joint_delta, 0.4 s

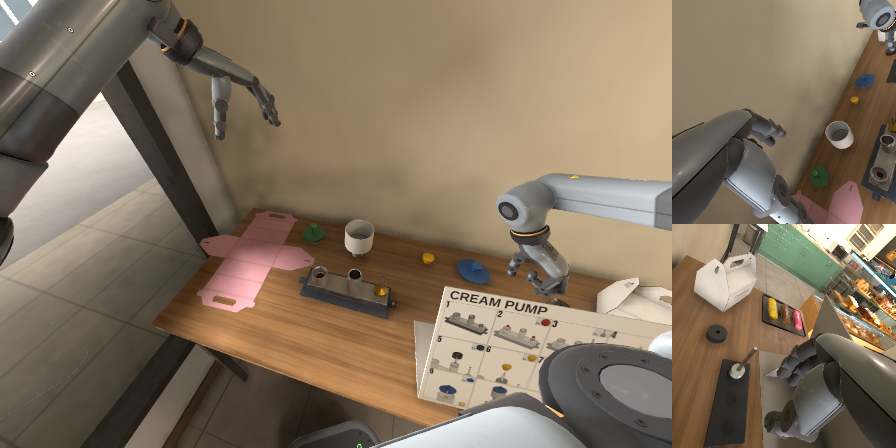R joints 57 111 -83 99 -94 94 -31, 323 -553 1020, 1 -1 -100, -84 -55 -1, 44, tips 16 16 123, 26 76 124, 6 77 125, -13 41 66. L joints 87 46 -41 81 95 -86 -6, 633 47 1334, 0 -1 -100, -48 88 0, 96, tips 17 13 122, 29 -106 123, 6 -107 125, -18 -107 121. Torso joints 744. Base. Camera 131 -19 1504, 71 -17 -69, -23 -97 0

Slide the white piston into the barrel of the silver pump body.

R437575462491403298263499t500500500i500500500m500500500r500500500 L500499499498500500499500 B500500500
